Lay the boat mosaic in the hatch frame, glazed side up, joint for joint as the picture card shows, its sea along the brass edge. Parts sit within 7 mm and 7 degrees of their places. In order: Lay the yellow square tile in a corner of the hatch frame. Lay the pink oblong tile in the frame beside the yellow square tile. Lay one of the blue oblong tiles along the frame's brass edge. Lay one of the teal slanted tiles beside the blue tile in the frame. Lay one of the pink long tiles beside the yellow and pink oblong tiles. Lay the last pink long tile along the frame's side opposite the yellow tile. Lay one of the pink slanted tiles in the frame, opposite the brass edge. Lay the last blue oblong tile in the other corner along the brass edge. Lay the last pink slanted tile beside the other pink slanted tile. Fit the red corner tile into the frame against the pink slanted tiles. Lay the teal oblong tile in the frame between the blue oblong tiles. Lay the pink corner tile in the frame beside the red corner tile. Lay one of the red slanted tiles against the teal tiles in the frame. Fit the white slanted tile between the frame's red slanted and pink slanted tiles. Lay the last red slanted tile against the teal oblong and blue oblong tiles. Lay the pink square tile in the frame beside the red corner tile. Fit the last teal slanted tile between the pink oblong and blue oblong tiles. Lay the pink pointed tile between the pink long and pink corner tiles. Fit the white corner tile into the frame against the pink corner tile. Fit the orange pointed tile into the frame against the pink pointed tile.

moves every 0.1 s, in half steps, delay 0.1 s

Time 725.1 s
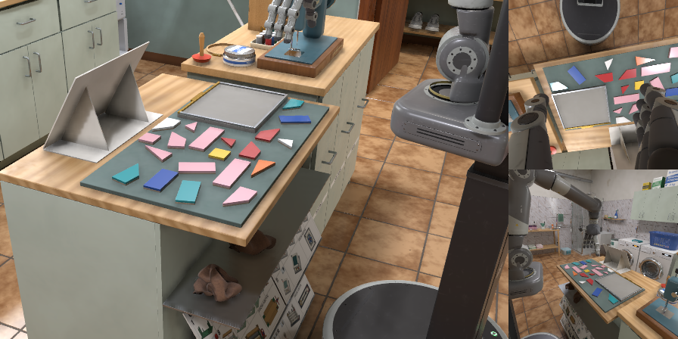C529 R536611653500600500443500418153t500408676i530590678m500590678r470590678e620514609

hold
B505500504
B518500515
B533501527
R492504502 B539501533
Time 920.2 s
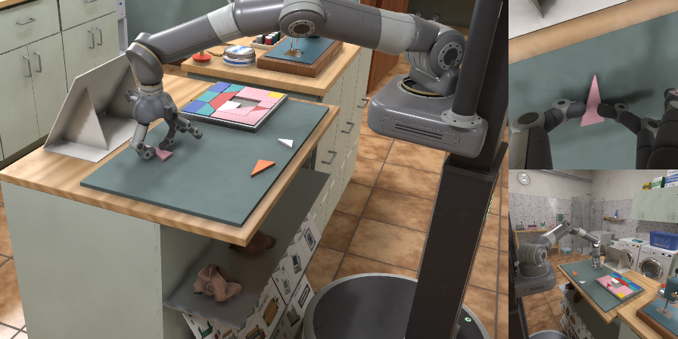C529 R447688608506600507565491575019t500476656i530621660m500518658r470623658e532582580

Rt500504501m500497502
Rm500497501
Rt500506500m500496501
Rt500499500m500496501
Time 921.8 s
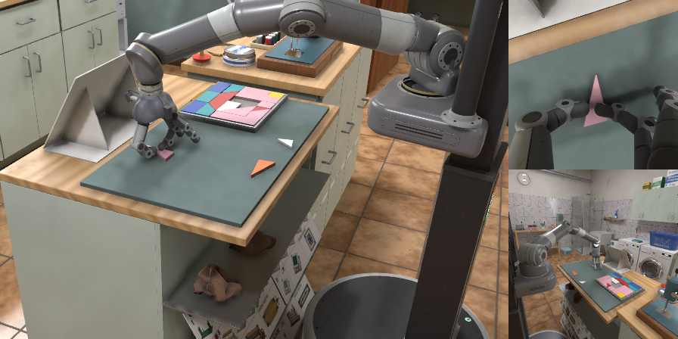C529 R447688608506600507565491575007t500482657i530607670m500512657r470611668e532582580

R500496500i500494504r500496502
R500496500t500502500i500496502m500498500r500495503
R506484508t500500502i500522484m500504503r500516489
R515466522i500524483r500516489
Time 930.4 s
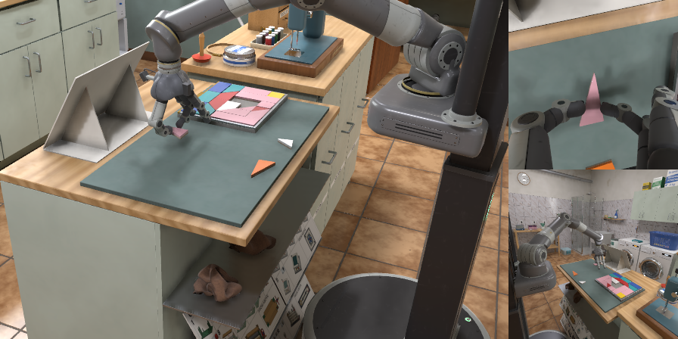C529 R458677623505600507558492581023t500476658i530609669m500521661r470605672e537567583

R558496588500500500500e511468528
R558500588e508472531
R559500589498500501500e507474537
R559498589e507476541
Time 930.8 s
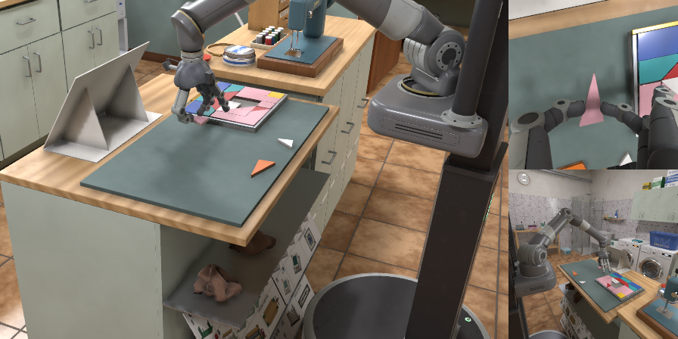C529 R470676643504600506558493581023t500476658i530609669m500521661r470605672e539559590

R558498588
R558498588
R559498589500500500500
R559500589
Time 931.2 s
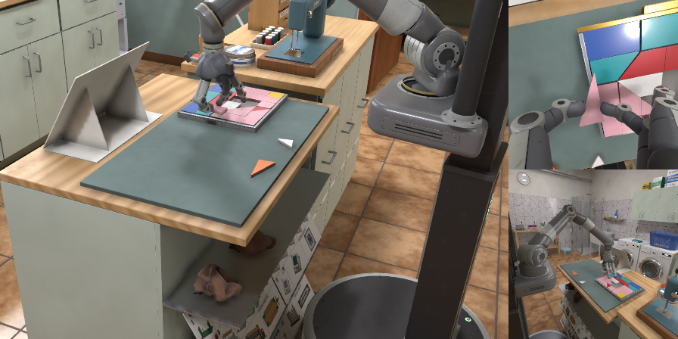C529 R483676663504600505558494581023t500476658i530609669m500521661r470605672e541554600

R557500590
R558502588498500501500
R558502588
R554504585
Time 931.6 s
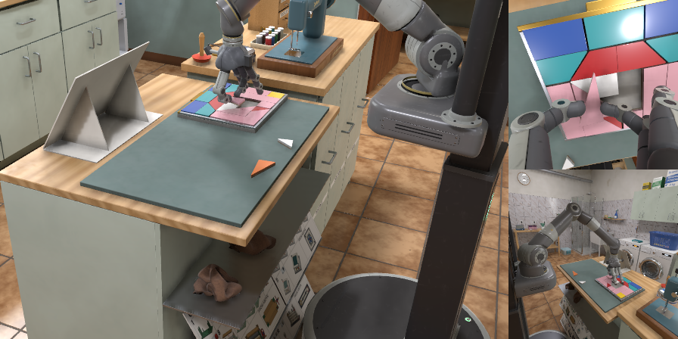C529 R496676683503600504558495582023t500476658i530609669m500521661r470605672e542551613

R548510572
R539512557500500500500
R528512544
R517510527
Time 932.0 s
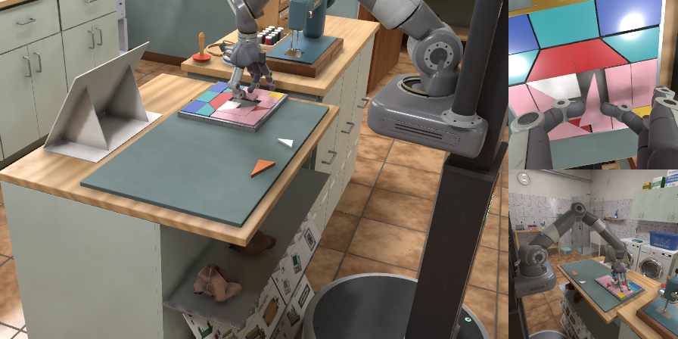C529 R506679698503600504558496582023t500476658i530609669m500521661r470605672e544551625

R507506510
hold
hold
Rm500494497r500504498
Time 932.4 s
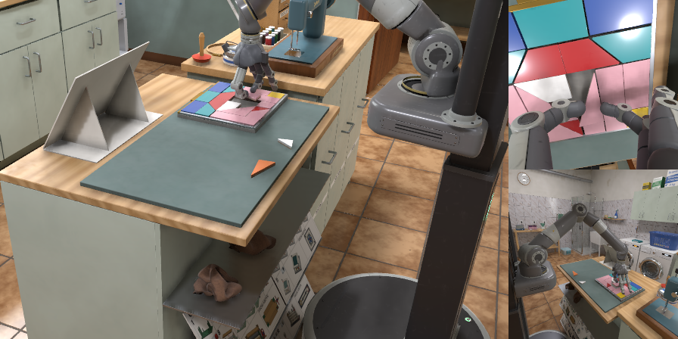C529 R508680700503600504558495582023t500476658i530609669m500521661r470605672e543552627

hold
Rr500504497
hold
Rr500502499
Rr500502499
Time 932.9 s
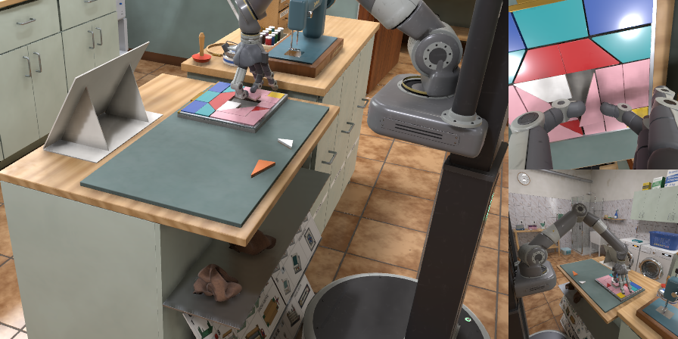C529 R508680700503600504558495582023t500476658i530609669m500521660r470605672e543552627

Rr500502499
hold
hold
R501506497509500505500
R500510496520500508500
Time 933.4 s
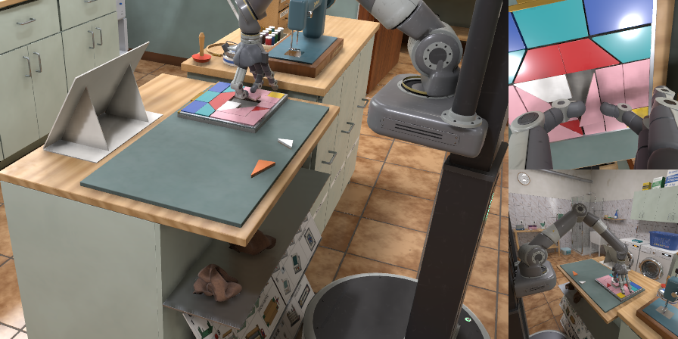C529 R507680700503600504558495582023t500476658i530609669m500521660r470607671e543552627

R500512496
R499512498505500502500
R499514503
R501512502
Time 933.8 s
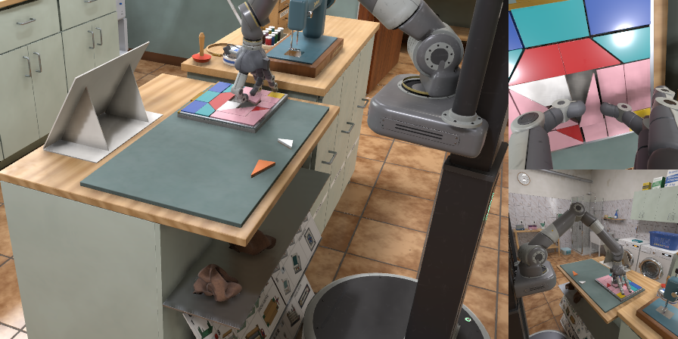C529 R507683699499599513558490581023t500476658i530609669m500521660r470607671e543551623

R505506502
R510504502r500502499
hold
hold
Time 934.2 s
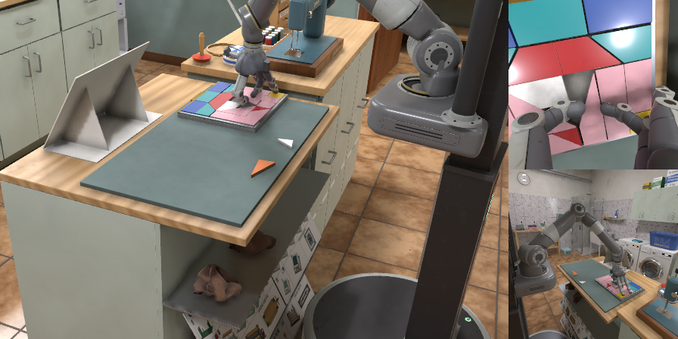C529 R508684700499599514558489581023t500476658i530609669m500521660r470608670e543552623

Rr500501499
Rr500501499
Rt500503499m500496498
Rt500501499i500501500m500498499r500499501
